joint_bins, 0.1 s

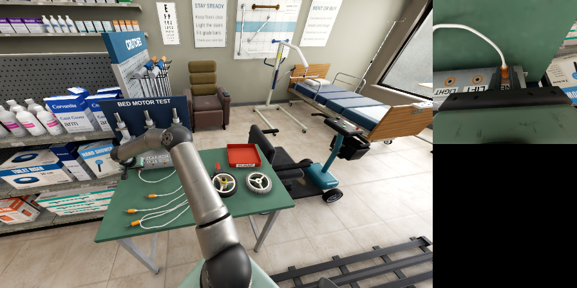R joints 22 58 45 79 -71 54 82, 728 -3 48, 33 -23 -91, 57 82 0, 14. Torso joints 531. Base. Camera -8 90 705, 55 -55 -62, -71 -71 0

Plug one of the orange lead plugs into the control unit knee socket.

128 128 127 127 127 127 128 0 128 128 128 128
